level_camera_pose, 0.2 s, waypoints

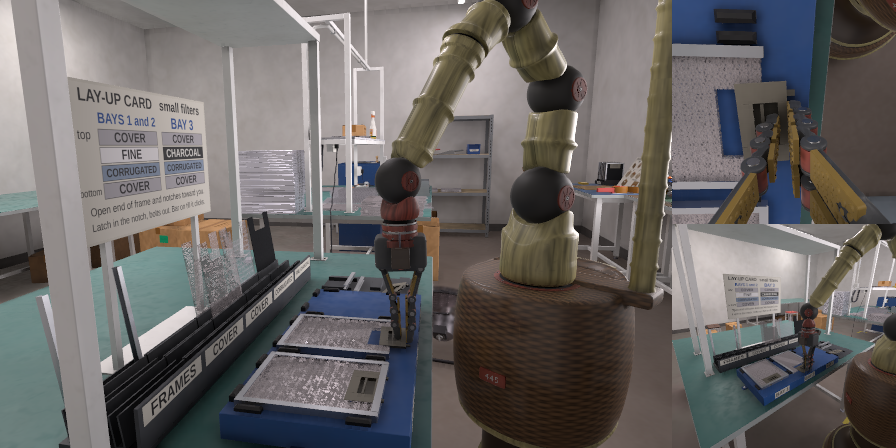R 121 338 779, 4 100 -2, 99 -5 -15, 7. Base. Camera 1152, 0 17 98, 100 2 0
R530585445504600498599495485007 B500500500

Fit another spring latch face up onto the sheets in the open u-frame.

R529585445504600498598496482000
